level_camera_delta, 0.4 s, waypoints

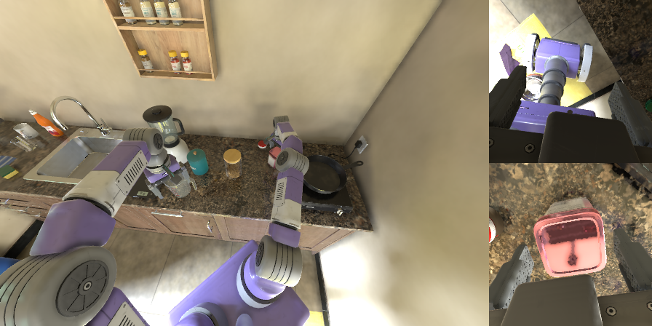R 206 742 698, 9 99 7, 61 0 -79, 92. L -257 515 305, 0 100 0, 78 0 63, 94. Camera 875, 0 78 63, 100 0 0

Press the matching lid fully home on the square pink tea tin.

R508496506503500497500 L500500500
